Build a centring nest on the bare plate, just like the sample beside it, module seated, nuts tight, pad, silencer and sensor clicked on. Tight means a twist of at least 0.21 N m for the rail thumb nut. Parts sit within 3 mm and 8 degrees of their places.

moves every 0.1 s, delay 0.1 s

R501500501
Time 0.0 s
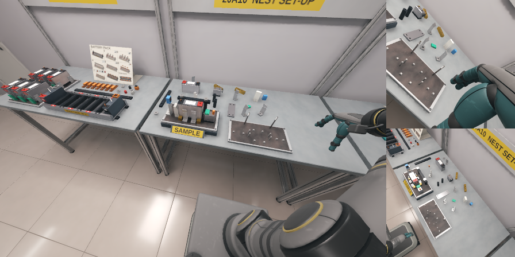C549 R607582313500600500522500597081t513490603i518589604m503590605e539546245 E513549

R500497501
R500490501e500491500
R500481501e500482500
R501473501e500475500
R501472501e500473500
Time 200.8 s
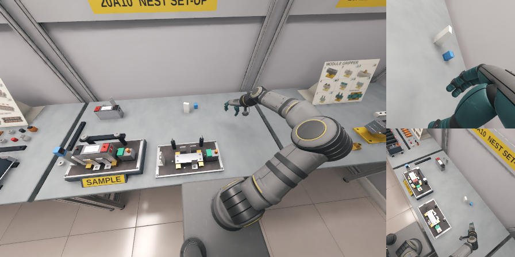C553 R551637388507599511425498566050t513508605i517571605m504571605e573565295 E494553

R437503531503486497500
R436504531503486498500
R437504531503487498500
R437504531503487498500
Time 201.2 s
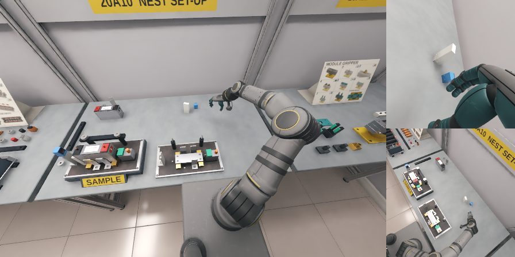C553 R530638398508599515415499553050t513508605i517571605m504571605e566571308 E494553

R437505531504487498500
R437506531504486498500
R438507530504486498500
R441508529504487498500
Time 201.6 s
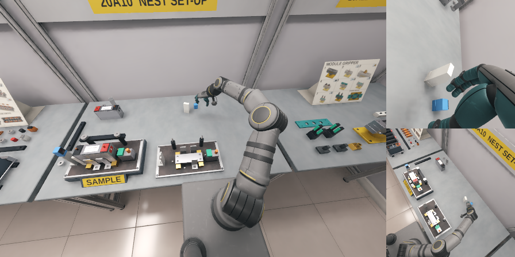C553 R510640408508598520408499539050t513508605i517571605m504571605e553580320 E494553

R445509527503488498500
R454509522503491499500
R465509517503493499500
R480507510
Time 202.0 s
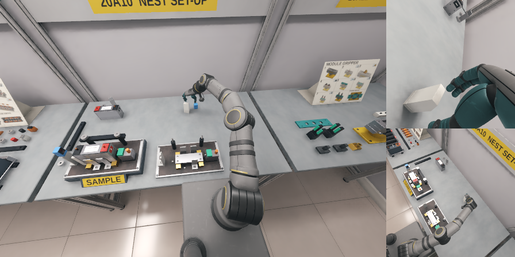C553 R492643417507597523404500527050t513508605i517571605m504571605e537594328 E494553

hold
hold
hold
hold
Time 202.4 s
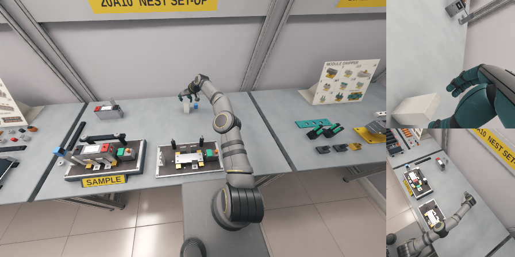C553 R488644419507597525403500525050t513508605i517571605m504571605e533597328 E494553

hold
hold
R501499499
R502499499
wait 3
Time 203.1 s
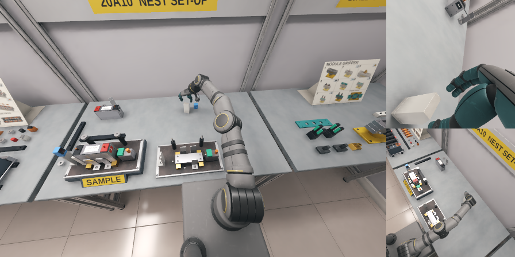C553 R489644419507597525403500525050t513508605i517571605m504571605e534596328 E494553

R500504500500499500500
R500510500499498500500
R500517500
R500522501
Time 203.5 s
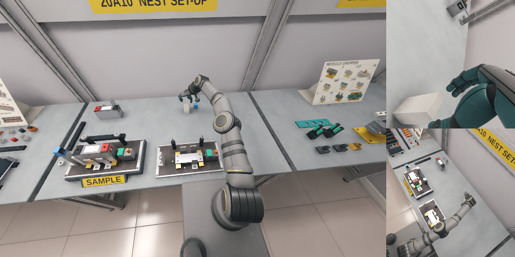C553 R488647419506597525403500523050t513508605i517571605m504571605e533599329 E494553

R501525500
R501526500
R501523500
R500518500
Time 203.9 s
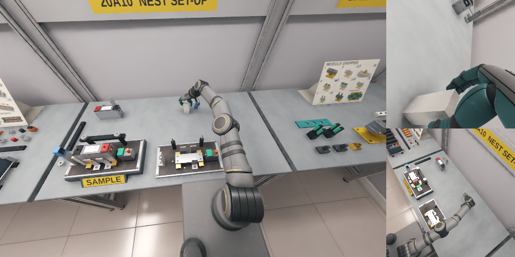C553 R489655419506597524403500523050t513508605i517571605m504571605e533602329 E494553

R500511500
hold
hold
hold
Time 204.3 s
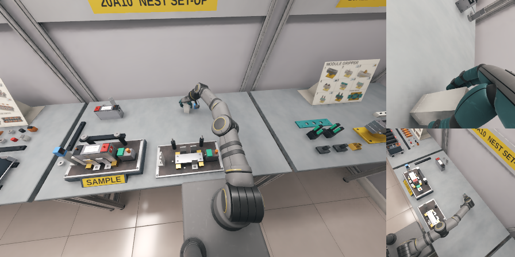C553 R488658419506597524403500523050t513508605i517571605m504571605e533604329 E494553

Rt500503500i500497500m500497500
Rt500505500i500495500m500495500
Rt500505500
Rt500505500i500495500m500495500
Rt500504500i500495500m500495500
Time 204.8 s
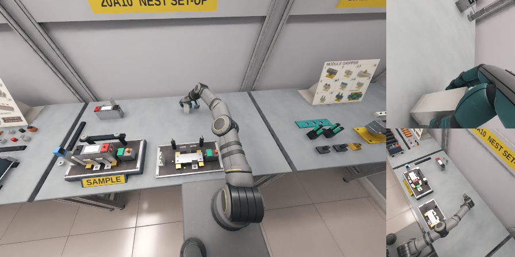C553 R488658419506597525403500523041t513513605i517566605m504566605e533604329 E494553

Rt500504500i500495500m500495500
Rt500504500i500495500m500495500
Rt500500499i500499500m499500500
Rt500508499i500496499m500498499
Rt501515497i500491498m500496499
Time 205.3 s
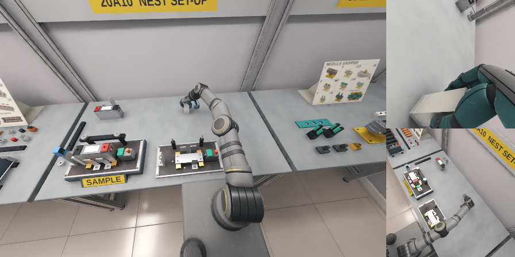C553 R488658419506597525403500523035t513515604i517562605m504562605e533604329 E494553

R500498499t501520495i500488497m500494498
R500491495500501500500
R498482489501504500500t501519495i500487497m500493498
R496476477501508500500e531450489
R494474463500512501500
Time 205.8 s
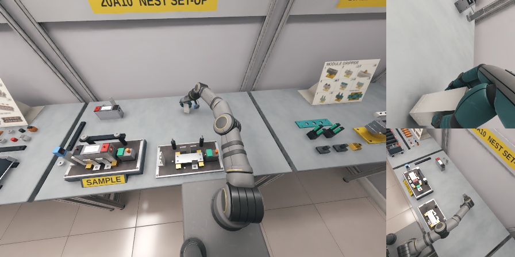C553 R488655417507597525403500525033t513516604i518561605m503562605e538595328 E494553

R492474450500516501500
R490475442500519500500
R490477437499521500500
R490477436499522500500
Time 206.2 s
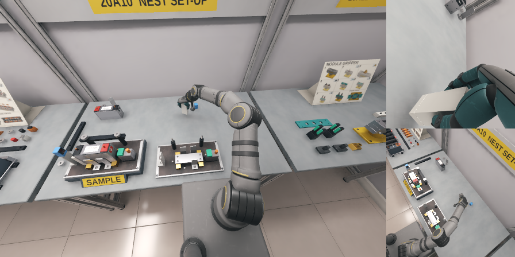C553 R485647402511596524410500543033t513516604i518561605m503562605e542571317 E494553

R490476436499522500500
R490475437499522500500
R490474437499522500500
R490474437499522500500
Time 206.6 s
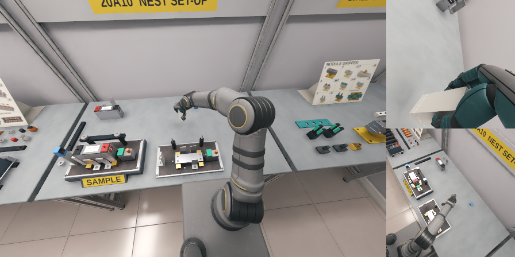C553 R482639381517596520423500564033t513516604i518561605m503562605e531553296 E494553

R489473438499523500500
R489473438499523500500
R489474438500523500500
R489476438500523500500
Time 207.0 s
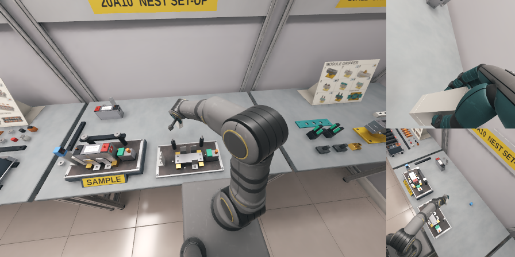C553 R478631360520597515442500581033t513516604i518561605m503562605e528546277 E494553

R489482437500523500500
R488489437500523499500
R489504440500522499500
R490520444500520499500
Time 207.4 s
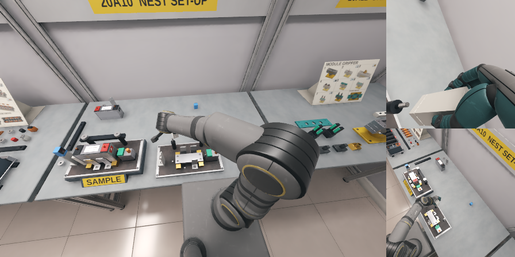C553 R475625339523597510465499593033t513516604i518561605m504562605e532545268 E494553

R491534452500518499500
R493541461500515499500
R495540471500511499500
R497534479499507500500
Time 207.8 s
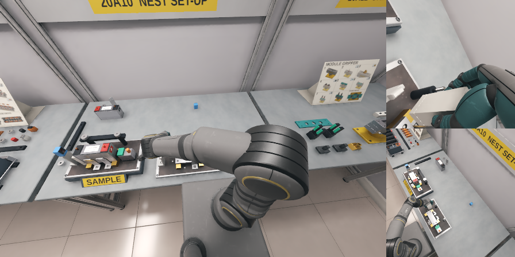C553 R472636324525597505484499599033t513516604i518561605m504562605e526546271 E494553

R498522487499504500500t502519496m500492498
hold
R500503499500501500500
hold
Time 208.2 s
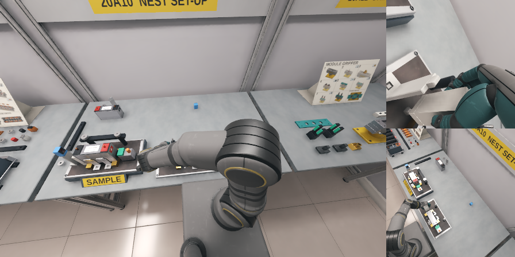C553 R471643319525597503489499599033t513516604i518561605m503562605e522547273 E494553

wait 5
R501500501
hold
hold
R502501502
R502504502500501499500
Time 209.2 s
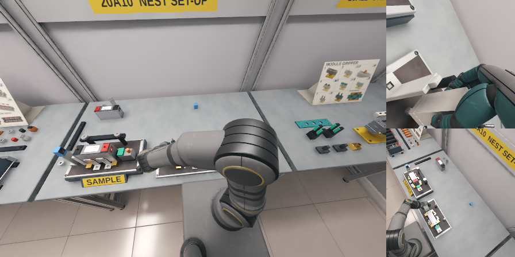C553 R471644319525597504489499599033t513516604i518561605m503562605e522547273 E494553

R502508502
R501511501
R501513501500500500500
R501514500
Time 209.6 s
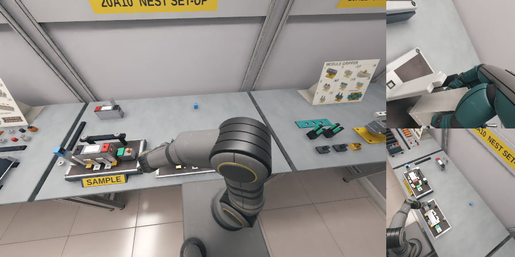C553 R471647320527596503490499599033t513516604i518561605m503562605e520548275 E494553

R501512501
R502510500
R502507501
R502507500
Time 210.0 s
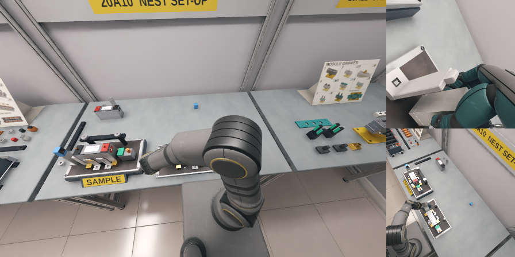C553 R472651320526596503490499599033t513516604i518561605m503562605e517549277 E494553

R501506501
R501506501
R501507501
R501508500
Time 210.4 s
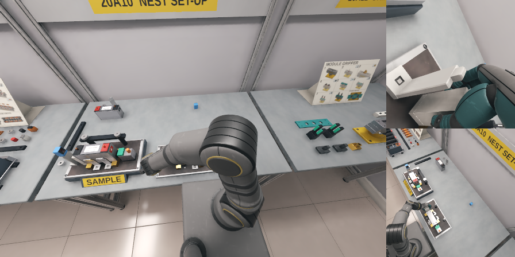C553 R472653320526596503490499599033t513516604i518561605m503561605e516549278 E494553

R501506500
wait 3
Rt501510498i499493499m500496499
Rt501500500i500499500m500499500
R501501501t500499500i500501500m500501500
Rt500499500i501502500m500502500
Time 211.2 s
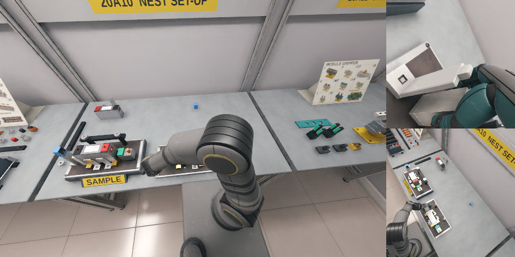C553 R472655320526596504489499599035t513514604i518562605m503562605e515550279 E494553

Rt500499500i500502500m500503500
Rt500498500i500503500m500503500
Rt500492500i500508500m500508500
hold
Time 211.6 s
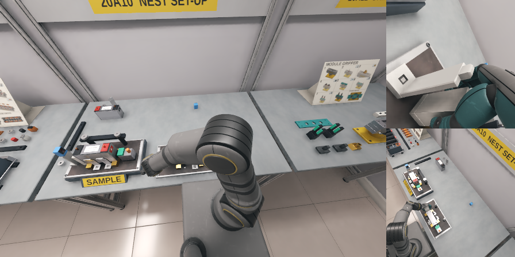C553 R472655320526596503490499599042t513512604i518566605m503567605e515550279 E494553

Rt500495500
hold
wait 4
R501489500t500501500
R501478500
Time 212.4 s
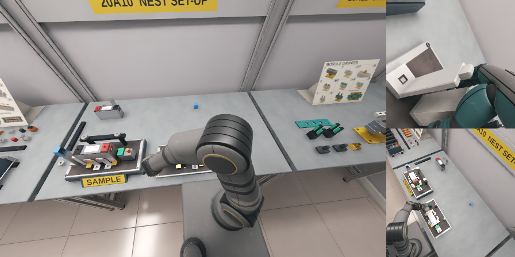C553 R472655320526596503490499599052t513507604i518571605m503572605e515550278 E494553

R501462501
R502452503
R506452516500500501500
R510461531500499502500
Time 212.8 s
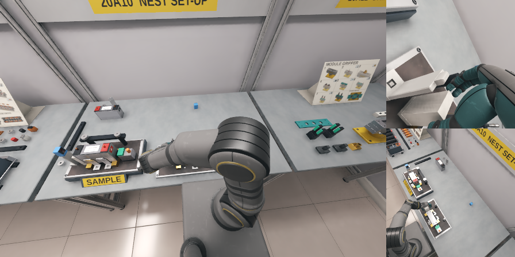C553 R472643320526596504489499599051t513507604i518571605m503572605e524546272 E494553

R516478549500499503500
R519494559501498504500
R521505566501498505500
R522511567501498505500
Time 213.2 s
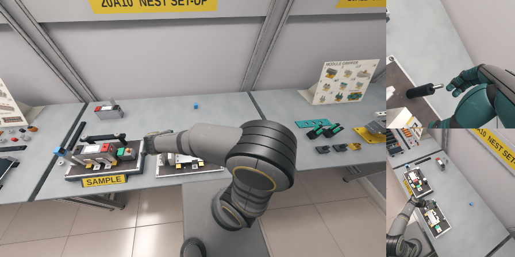C553 R476636335523597504488499599051t513507604i518571605m503572605e526546274 E494553

R523513568501498505500
R523514568502498505500
R523514568502498505500
R523514568502498505500
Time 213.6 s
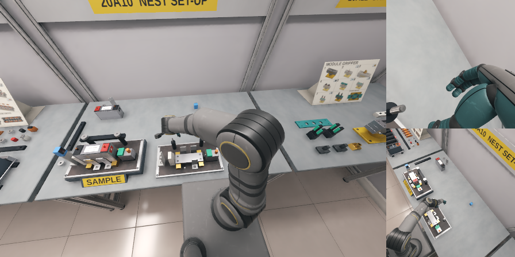C553 R483640357517598505486497599051t513507604i518571605m503572605e524549283 E494553

R523514568501498505500
R523514568501498506500
R522514568501498506500
R522514568502498506500
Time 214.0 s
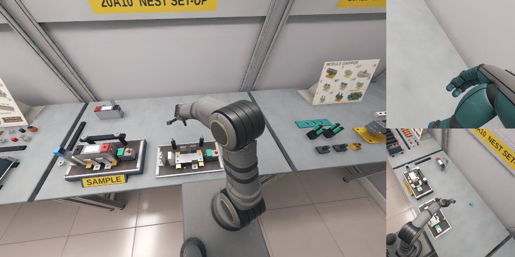C553 R490644379512599506484496599051t513507604i518571605m503572605e523555297 E494553

R522514568502498505500
R522514568501498505500
R522513568501498505500
R522513568501498506500
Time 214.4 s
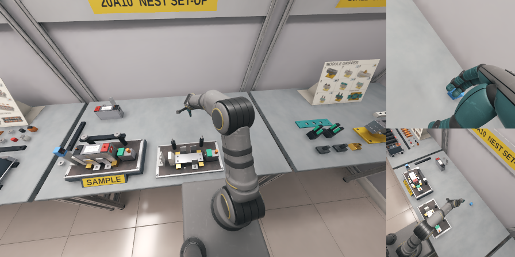C553 R496649402507600507482494598051t513507604i518571605m503572605e529566313 E494553

R521513565502498506500
R520514560502499506500
R517514549501499505500
R514513538
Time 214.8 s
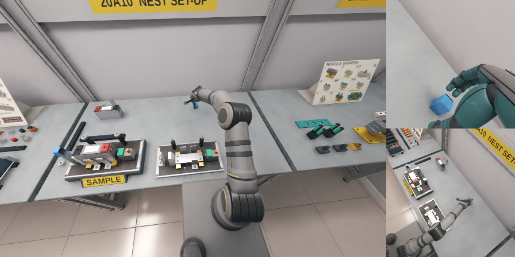C553 R502653422501600508480492598051t513507604i518571605m503572605e535585325 E494553

R509510523
R505506511501500501500
hold
hold
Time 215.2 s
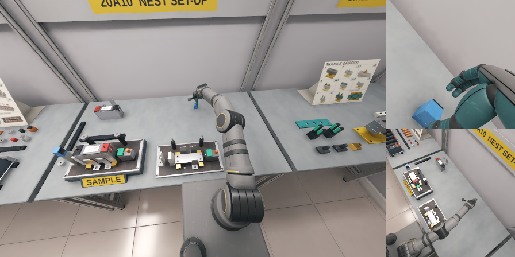C553 R505656430499600508480492598051t513507604i518571605m503572605e535594328 E494553

hold
hold
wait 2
R500499499
hold
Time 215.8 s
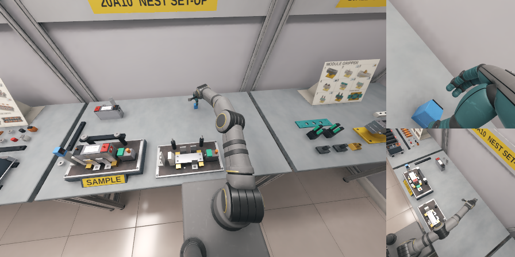C553 R505656430498600509480491598051t513507604i518571605m503572605e535594328 E494553

hold
hold
R500504499t500503500i500497500m500497500
R500508499t500505500i500495500m500495500
R500515500t500505500m500495500
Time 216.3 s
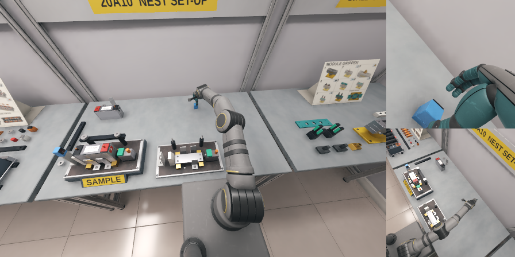C553 R505657430498600509480491598047t513510604i518569605m503569605e535594328 E494553

R501519500t500505500i500495500m500495500
R501519500i500497500m500499500
R501515500t501514498i500491499m500495499
R500509500t500501500i500498500m500499500
